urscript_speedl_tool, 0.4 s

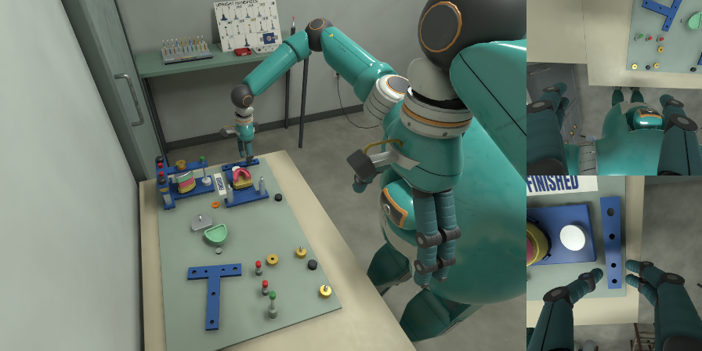R -74 664 857, 0 100 0, -30 0 96, 31, tips 0 -25 146, 12 23 147, -12 23 147. L 155 301 248, 0 100 0, -30 0 95, 126, tips 0 75 145, 12 -74 147, -12 -74 147. Base. Camera 707, -2 66 75, 100 2 0

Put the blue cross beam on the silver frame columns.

speedl(in_tool([0.002, -0.001, 0.046, 0.00, 0.00, 0.00]), a=5) # right
rq_move(192) # right
set_thumb([0.000, 0.000, 0.000]) # right
set_index([0.000, 0.000, 0.000]) # right
set_middle([0.000, 0.000, 0.000]) # right
speedl(in_tool([0.000, 0.000, 0.000, 0.00, 0.00, 0.00]), a=5) # left
rq_move(0) # left
set_thumb([0.000, 0.000, 0.000]) # left
set_index([0.000, 0.000, 0.000]) # left
set_middle([0.000, 0.000, 0.000]) # left
set_base([0.000, 0.000, 0.000])
